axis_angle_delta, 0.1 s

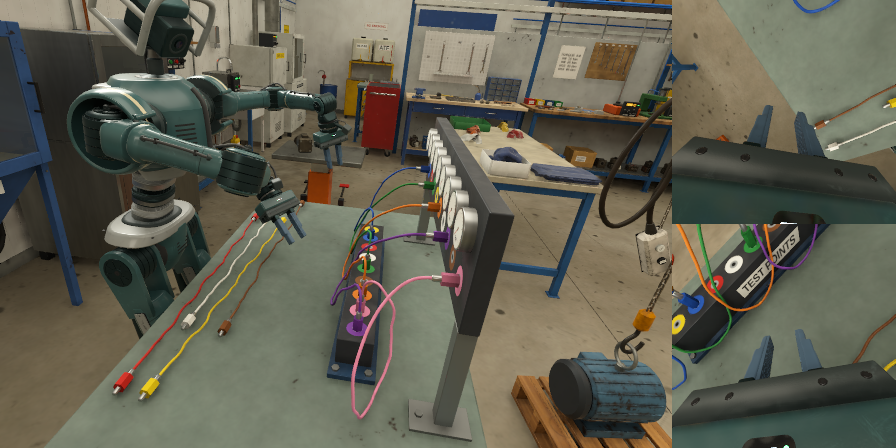R 417 -59 82, 63 -32 -71, -55 -83 -12, 32. L 453 348 178, 20 13 -97, -73 -64 -24, 32. Base. Camera 633 -965 562, -11 90 -42, 99 15 7

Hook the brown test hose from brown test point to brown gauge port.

right position: 0.3 -5.9 -1.8; rotation: 0.26 0.29 -0.92 7.9
left position: -1.9 -0.1 -2.0; rotation: 0.49 0.46 -0.74 7.9
base: 0.0 0.0 0.0
